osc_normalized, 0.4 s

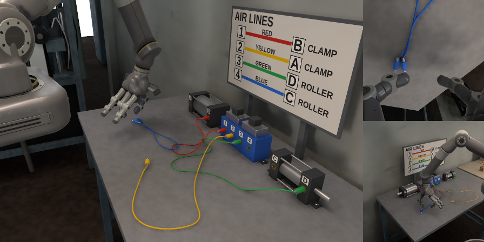R 505 340 67, -24 18 -95, -91 -39 16, 55, tips 0 -40 163, 30 125 157, 0 38 165, -30 125 157. Base. Camera 0 -684 560, 54 72 -43, 80 -60 0

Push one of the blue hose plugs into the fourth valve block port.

[0.017, 0.039, -0.031, 0.000, 0.000, 0.000, 0.03, 0.000, -0.056, 0.075, 0.000, 0.000, 0.000, 0.000, 0.061, 0.083, 0.000, 0.000, 0.000, 0.000, 0.000, 0.000]
